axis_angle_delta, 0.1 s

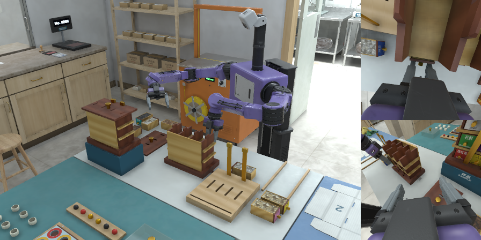R 593 -154 230, 15 86 -49, 99 -17 0, 94. L 423 166 126, 21 13 -97, 50 -86 0, 28. Base. Camera 1122 1537 1009, -32 -84 -44, -93 38 -3

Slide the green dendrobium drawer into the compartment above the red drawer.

right position: 0.0 0.0 0.0; gripper: 9.4
left position: 1.0 0.6 0.1; rotation: 0.40 -0.91 0.06 1.3
base: 0.0 0.0 0.0
